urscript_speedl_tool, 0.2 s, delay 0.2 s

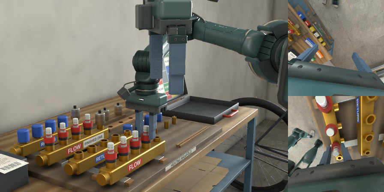R 5 371 1070, -1 100 0, -84 -1 54, 30. L 33 118 607, 0 100 0, 20 0 -98, 110. Base. Camera 480, 0 24 97, 100 0 0

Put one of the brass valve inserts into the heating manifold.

speedl(in_tool([0.000, 0.000, 0.000, 0.00, 0.00, 0.00]), a=5) # right
rq_move(150) # right
speedl(in_tool([0.000, 0.000, 0.000, 0.00, 0.00, 0.00]), a=5) # left
rq_move(0) # left
set_base([0.000, 0.000, 0.00])
